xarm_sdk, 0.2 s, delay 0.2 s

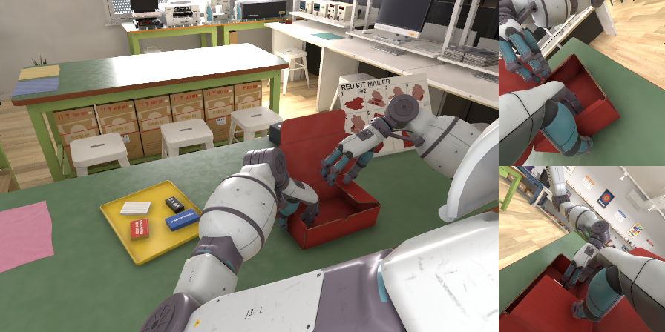R 648 -136 132, 16 30 -94, 4 95 31, 49, tips 21 24 154, 30 92 155, 5 93 154. L 649 10 26, 13 3 -99, 7 100 4, 50, tips 21 -23 153, 30 -93 155, 6 -93 154. Base. Camera 54 486 685, 75 -41 -53, -48 -88 -1
right.set_servo_cartesian([648.1, -135.7, 132.0, 162.0, 8.0, 175.2])
right.set_gripper_position(347)
right.move_thumb(20.9, 23.5, 153.6)
right.move_index(30.0, 92.3, 154.9)
right.move_middle(5.5, 92.8, 154.5)
left.set_servo_cartesian([649.0, 9.8, 26.4, 177.8, 7.5, 175.6])
left.set_gripper_position(356)
left.move_thumb(21.1, -22.6, 153.1)
left.move_index(29.9, -92.9, 154.9)
left.move_middle(5.9, -93.0, 154.0)
base.move(0.0, 0.0, 0.0)

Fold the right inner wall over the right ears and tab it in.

right.set_servo_cartesian([649.8, -121.2, 89.7, 161.6, 8.0, 175.2])
right.set_gripper_position(333)
right.move_thumb(21.2, 24.9, 153.3)
right.move_index(30.0, 92.5, 154.9)
right.move_middle(5.2, 92.4, 154.7)
left.set_servo_cartesian([648.7, 9.9, 20.1, 177.2, 7.3, 175.4])
left.set_gripper_position(376)
left.move_thumb(21.2, -22.7, 153.1)
left.move_index(30.3, -98.2, 155.7)
base.move(0.1, 0.0, 0.0)
